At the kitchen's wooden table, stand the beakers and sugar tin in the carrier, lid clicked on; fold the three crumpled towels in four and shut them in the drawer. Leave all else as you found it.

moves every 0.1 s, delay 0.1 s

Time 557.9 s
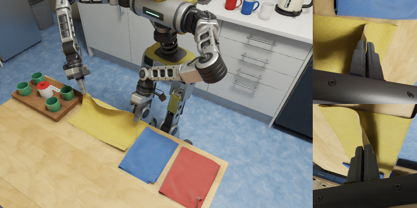C547 R417704458526580446539543582002e390622548 L481706418475588459455452425002e545622404

R503505505499499501500e499506505 L503505505499500501500
R501502502e501504504
R500501501
hold
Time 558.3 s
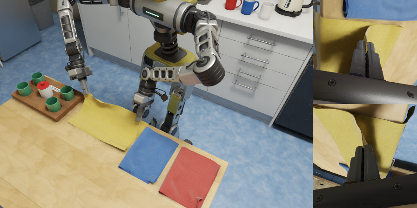C547 R418705459525580445538544582002e390624549 L482708420474587457456450426002e545624404

L500501500
hold
hold
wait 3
R501501501499500501500 L501501501499500500500
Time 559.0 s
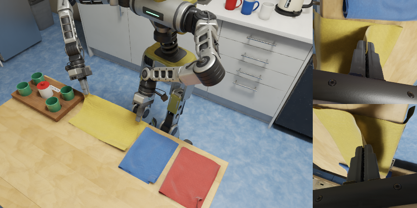C547 R418706459525580445538544582002e390624549 L482708420474587457456450426002e545624404

R502504503 L502503503498500501500
R503507505498500501500 L503506506496500502500
R505510508497499502500e500512510 L504508507495500502500e496507499
R506511509496499503500e501515512 L505510508495500503500e494513501
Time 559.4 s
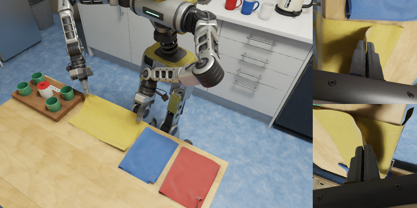C547 R419707461524579444537546581002e390624550 L483710421473585455456447427002e544626405

R506511510496499503500e501513511 L505510508494499503500e494516501
R506511509497499503500 L506510509494499503500
R505511509497499503500 L506509509495500503500
R505512510496499503500 L505510509495500503500e485509503
